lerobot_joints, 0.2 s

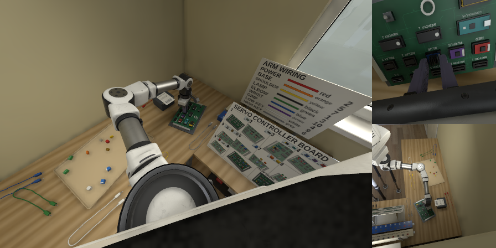R joints -25 92 108 85 87 72 70, 786 -161 60, 0 -1 -100, -77 64 0, 20. Torso joints 690. Base. Head -15 55. Camera 240 -19 691, 56 -15 -82, -26 -97 0
{"j1.pos": -24.5, "j2.pos": 91.5, "j3.pos": 107.7, "j4.pos": 84.8, "j5.pos": 86.6, "j6.pos": 72.2, "j7.pos": 70.1, "grip.pos": 18, "t1.pos": 689.9, "forward.pos": 0.0, "left.pos": 0.0, "turn_left.pos": 0.0, "pan.pos": -15.0, "tilt.pos": 54.9}

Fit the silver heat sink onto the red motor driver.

{"j1.pos": -27.0, "j2.pos": 92.6, "j3.pos": 107.2, "j4.pos": 86.9, "j5.pos": 86.1, "j6.pos": 72.7, "j7.pos": 71.2, "grip.pos": 18, "t1.pos": 689.9, "forward.pos": 0.0, "left.pos": 0.0, "turn_left.pos": 0.0, "pan.pos": -15.0, "tilt.pos": 54.9}
